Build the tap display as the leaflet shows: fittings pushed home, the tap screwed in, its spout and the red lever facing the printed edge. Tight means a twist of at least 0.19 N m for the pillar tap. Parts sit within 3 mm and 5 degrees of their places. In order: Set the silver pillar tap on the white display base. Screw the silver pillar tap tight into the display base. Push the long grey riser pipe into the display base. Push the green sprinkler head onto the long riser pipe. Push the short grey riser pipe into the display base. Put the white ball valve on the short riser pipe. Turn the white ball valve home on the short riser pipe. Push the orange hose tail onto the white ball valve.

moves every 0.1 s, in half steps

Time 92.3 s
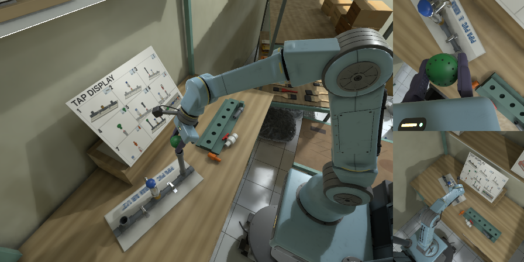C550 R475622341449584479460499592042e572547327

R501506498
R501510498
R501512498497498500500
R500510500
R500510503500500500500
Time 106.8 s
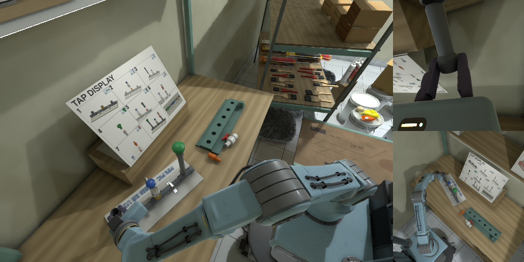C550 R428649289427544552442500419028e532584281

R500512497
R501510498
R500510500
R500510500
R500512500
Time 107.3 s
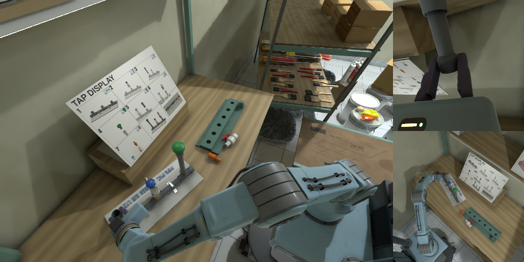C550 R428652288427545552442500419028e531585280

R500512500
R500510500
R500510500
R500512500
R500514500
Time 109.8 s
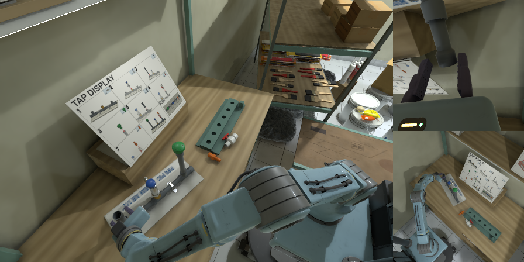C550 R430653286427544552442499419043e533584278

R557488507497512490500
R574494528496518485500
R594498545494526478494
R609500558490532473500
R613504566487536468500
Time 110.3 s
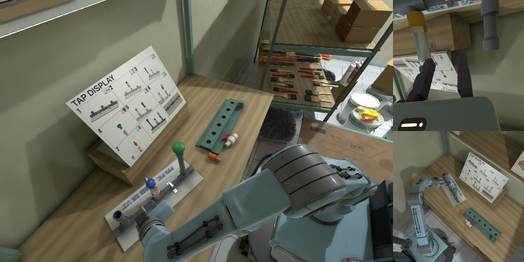C550 R453651294446558562428506431037e542571282

R616504569480540463500
R616502572476544462500
R612496571472544464500
R608492573466544465500
R602486574461544469500
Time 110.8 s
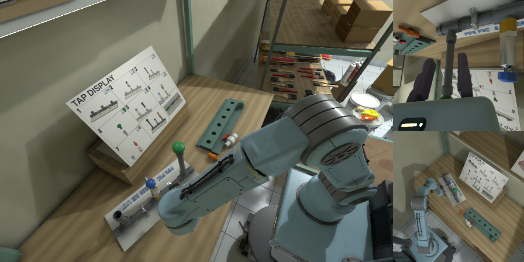C550 R481651311489580559412519457037e550559299

R595482571458544473500
R588476573453544480500
R581472575451544486500
R577474580450544493500
R573482582451542499500
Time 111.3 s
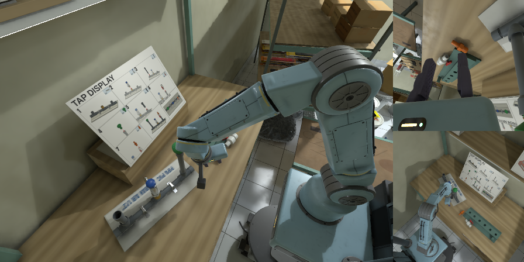C550 R508644333523596513404524488037e564550320

R567494590452544507500
R562504594455544514500
R561514595458544519500e547496575
R557520597465544524500e544502575
R555530601471544526500
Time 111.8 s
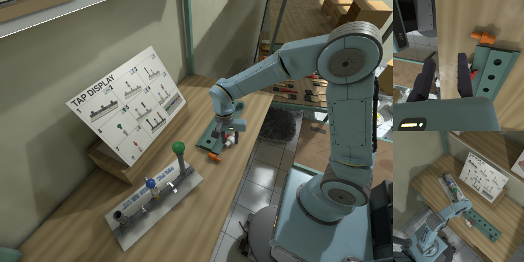C550 R525646358504594467403512521037e577548340

R552536601477542528500
R549538601484540528500
R549540601488538526500
R547544597492534524500
R543544589494530521500
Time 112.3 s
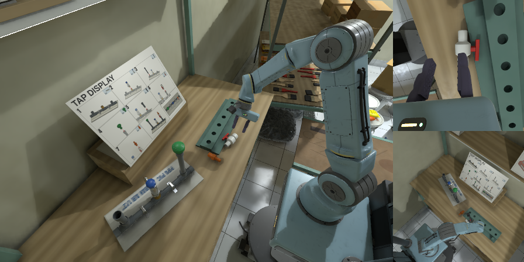C550 R538657386467585458416494555037e586554361

R531540568498522513500
R520538547500514510500
R504536521
R496532502
R494520495500502500500
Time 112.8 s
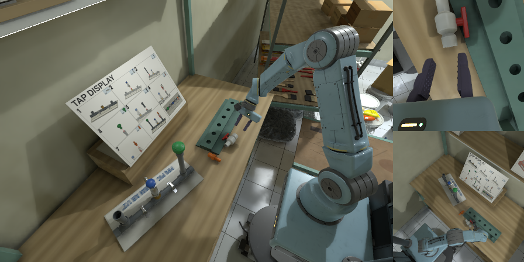C550 R542667396456581461424489564037e589561372

hold
hold
hold
hold
R494510495
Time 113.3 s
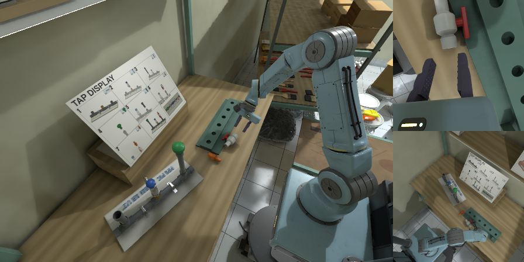C550 R542668396455581462425489565037e589562372

R487520490498500499500
R484528485497500498500
R482530484497500498500
R484530485
R487526488
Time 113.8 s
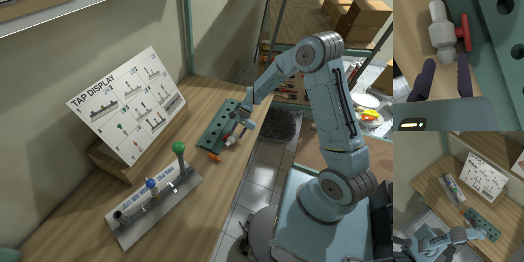C550 R538675393456581460424491565037e584566375

R490520490
R493514492
R499506494
R502502497
hold
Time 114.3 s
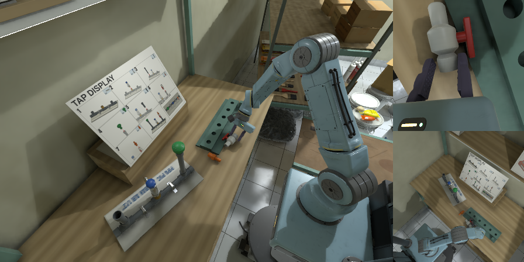C550 R537678391456581460424491565037e583567376

hold
R500500500500500500463
hold
hold
hold
hold
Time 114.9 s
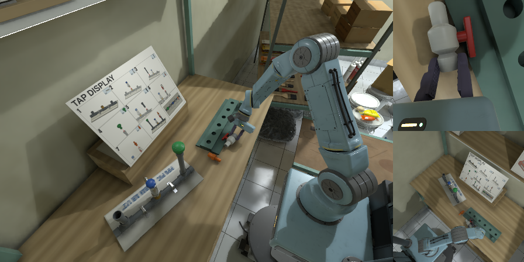C550 R537678391456581460424491565028e583567377

hold
hold
R500496500
R500488500
R500478500
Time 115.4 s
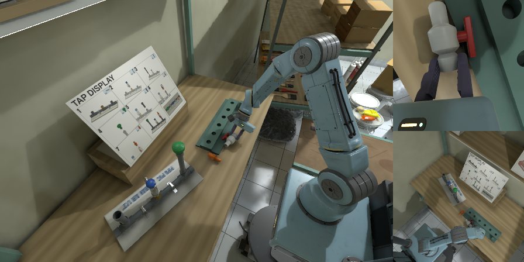C550 R537678391456581460424491565028e583566376

R500470500
R500464500
R500462500
R500464500
R500470500
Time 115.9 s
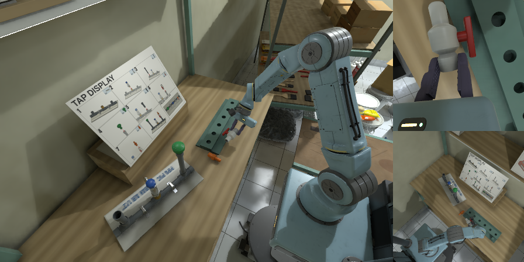C550 R537669391456581460424491565028e585561370

R501484498
hold
R498500499
hold
hold
hold
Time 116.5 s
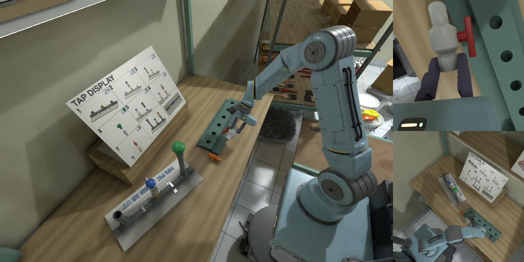C550 R537666391456581460424491565028e585560369

R498488496500498500500
R492474487501496498500
R482468467502492497500
R471468448502484494500
R459464427506476489500
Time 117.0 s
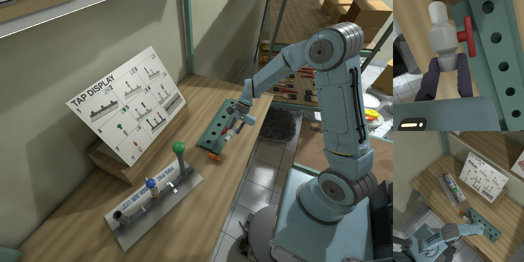C550 R533660384461582458420492559028e584556362

R450460413510470487500
R446458405512464484500
R446458405516460482500
R445456407520458483500e477484433
R443456405524458481500e475488436
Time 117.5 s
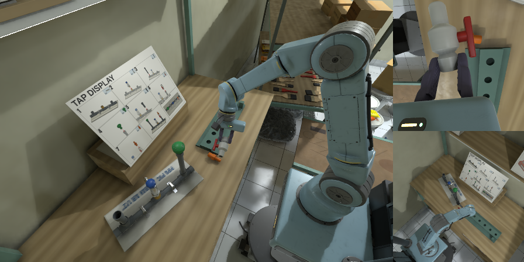C550 R519648359489592462404500527028e576549343

R441456409529458482500
R439456412532458484500
R436454415537458487500
R435452419542458491500
R431452421544460495500
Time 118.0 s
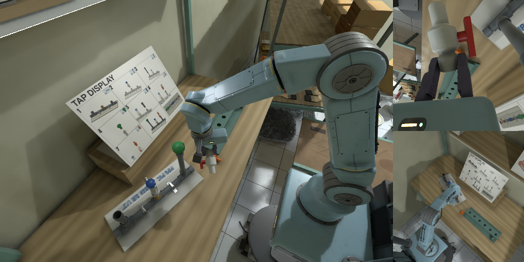C550 R502635335512599495401511489028e568549325

R425454424544462501500
R418460426547464507500
R413464430546466512500
R403470433545468516500
R395480434543470522500
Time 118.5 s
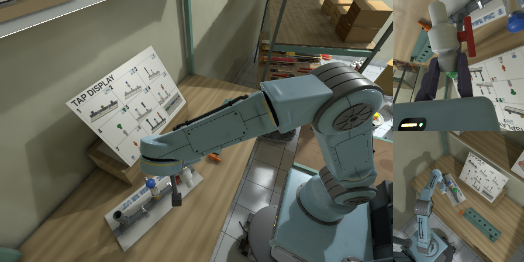C550 R478624315499592540408515463028e556554307

R389488438540472527500
R387494441536472529500
R383500446530474530500
R387504448527476530500
R390508450521480528500
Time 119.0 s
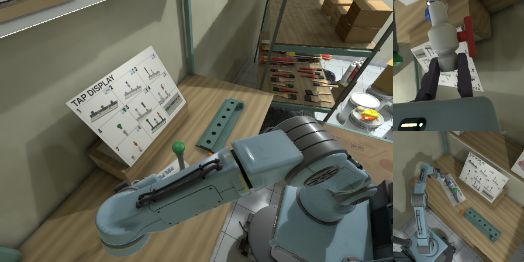C550 R448623298465570562417507445028e542569290

R397512453515482526500
R417518463512486521500
R442524477509492514500
R468532489504494508500
R490534500
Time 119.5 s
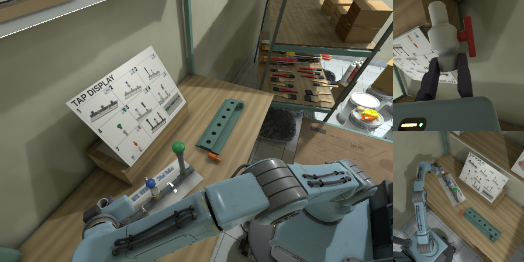C550 R428628288447557563423499437028e532584282

R499520504
R500508503
hold
hold
hold
hold
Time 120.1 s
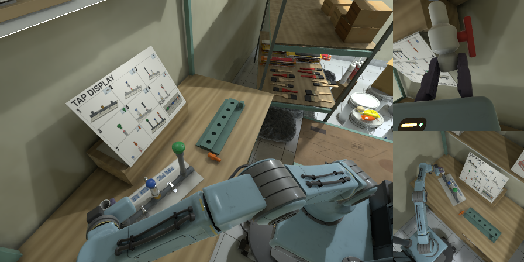C550 R428631289447557563423499436028e531585282

R499504502
R499508502500500497500
R499510502e494504508
R502508501e495502506
R502510501
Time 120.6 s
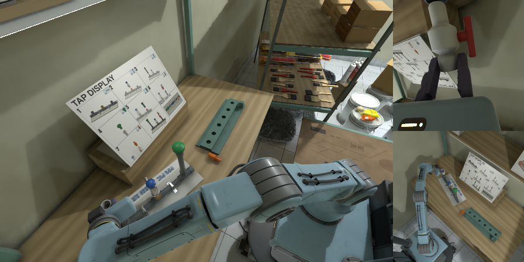C550 R428633289448558563423500436028e530585283

R501510498
R498508499
R500508500
R500508500
R500508500
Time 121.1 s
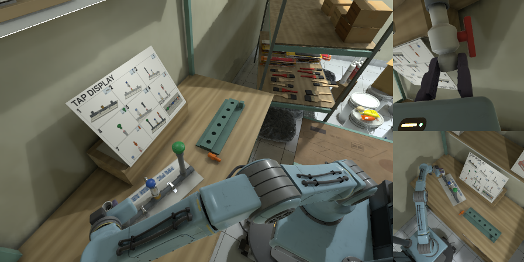C550 R428635289448557563423499436028e530586283

R500510500
R500510500
R500508500
R500508500
R502506501
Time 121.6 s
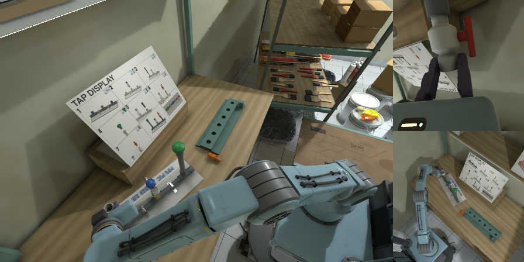C550 R428638289448558563423500436028e529587282

hold
hold
hold
R500498500500502500510
R500498500500502500509
R500500500
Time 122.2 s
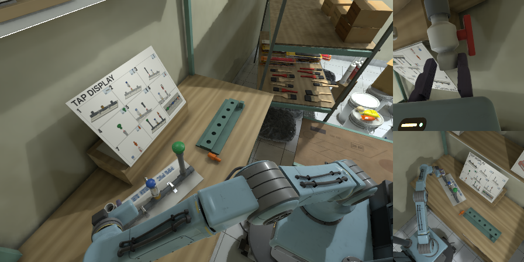C550 R428638289448558563423499437035e529587282

hold
hold
R497500498
R503494490
R515482476
R527466463500494500500
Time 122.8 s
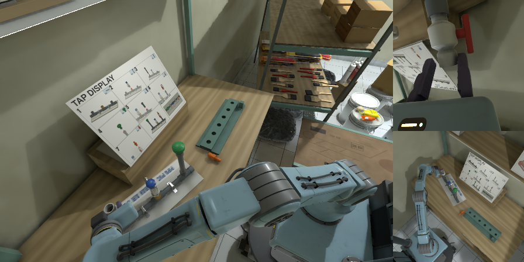C550 R429637287448558563422499437037e530586281

R534458458500488497500
R531456461499474492500
R526452469498458486500
R517454490498448483515
R507460508496442482500
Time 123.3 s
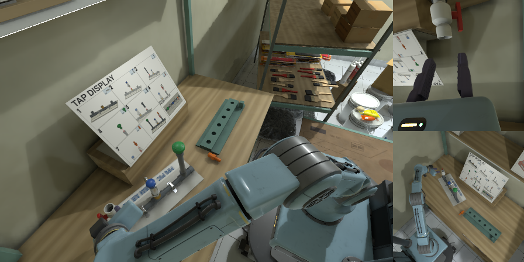C550 R437624278437563545445505416040e541570287

R498472523496438482500
R494486535496438482500
R491500538497440480500
R494512535496442482500e487508608
R500526530496442482500
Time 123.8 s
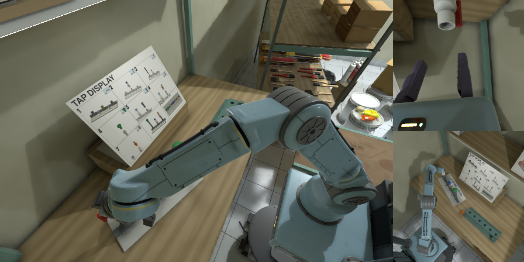C550 R436620285434574509494508400052e543564312

R512538524496442482500
R518550509495444484500
R517554500494450485500
R510552497497462488500
R499550494498478493500
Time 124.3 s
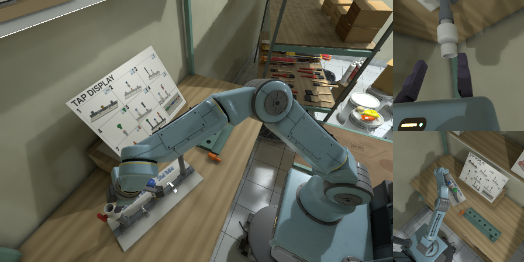C550 R439633288451583475546501411052e538574333

R492538494500492497500
R495520496
hold
hold
hold
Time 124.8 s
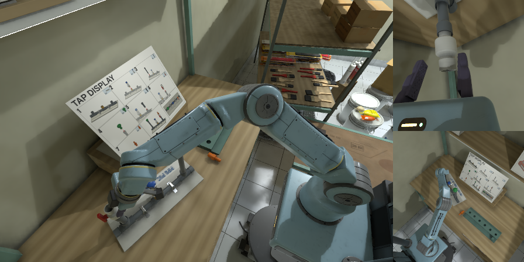C550 R439638287453584473549500413052e535577334

hold
R495510496
R489520492
R484528488499500502500
R483532490
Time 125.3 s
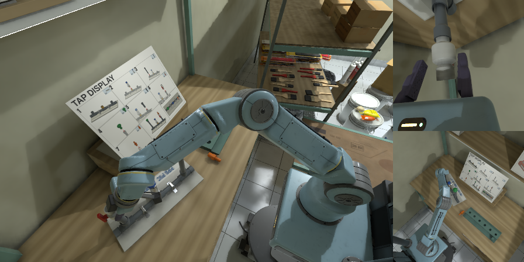C550 R436643285452584473549500413052e533580333

R483530490
R486526492
R489518494
R491512498
R493508502
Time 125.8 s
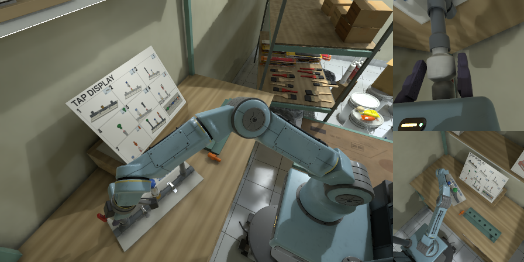C550 R433648284452583473549500413052e529584331

R495502506
hold
R500500500
R500500500500500500460
R500500500500500500460
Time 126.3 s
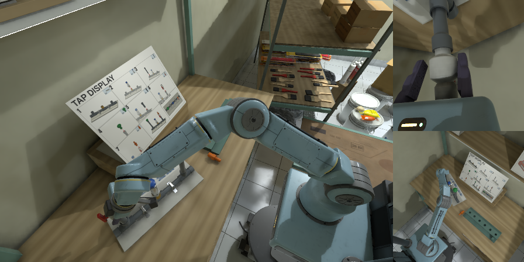C550 R432648285452583473549500413048e529585331

R500500500500500500460
R500500500500500500460
R500500500500500500490
R500500500500500500490
R500500500500500500490
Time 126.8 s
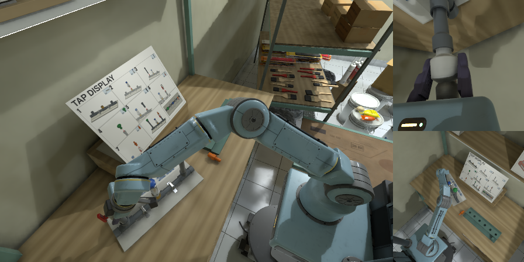C550 R432648285452583473549500413036e529585331

hold
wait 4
R498500499500514500500
R496500499500528500500
R493500500500538500500e504482458
R492500501500546500500
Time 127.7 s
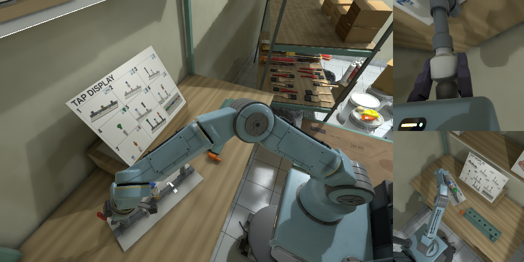C550 R431649285448583482532500405036e529582325

R492500501500550500500
R492500501500554500500
R492500504501558498500
R492500507501560498500
R492500507500560500500
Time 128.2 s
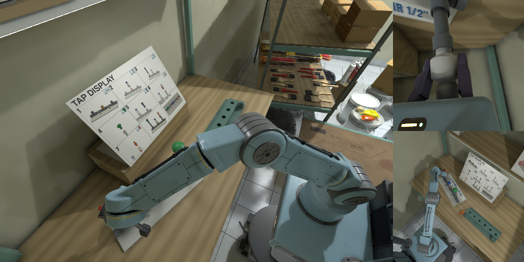C550 R429649286446584507487500401036e529580307

R495500506500556500500
R495500506503552500500
R496500505501548498500
R498502506501542498500
R499502504500534500500
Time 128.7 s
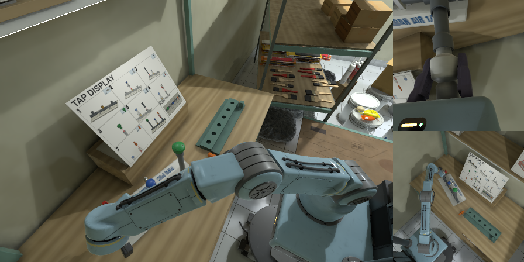C550 R427649288456584532441500419036e526589293

R500500503500520500500
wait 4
R501504498
R501508498
R501512498
R501516498
R501520498
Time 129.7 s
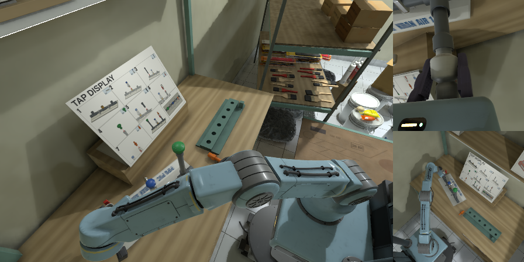C550 R427649288459583538432500427036e525591291

R500526500
R502530501
R500502500498500499500
hold
hold
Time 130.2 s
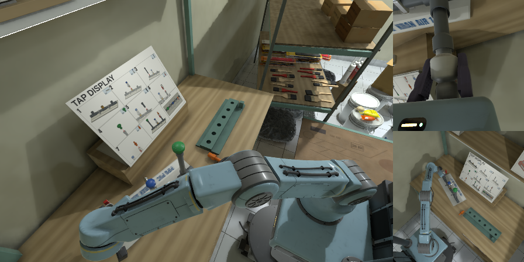C550 R427649288460583537432500427036e525591291

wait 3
R503498500
R503496500
R503494500500500497500
hold
hold
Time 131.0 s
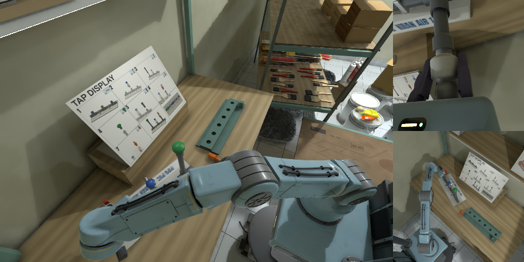C550 R427649288460584537432500427036e525591291

R503496500501500498516
R501498498
R501498496
R499498494
R504486488
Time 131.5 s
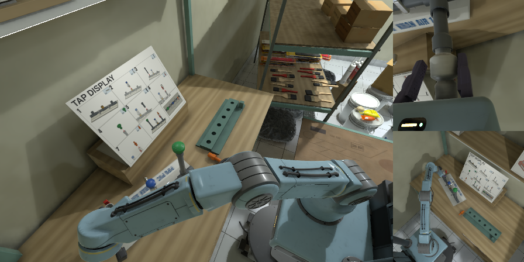C550 R427648287460584538432501427052e524592291

R515470486
R530464490
R545470496
R567480507499498494500
R586488519500498490478
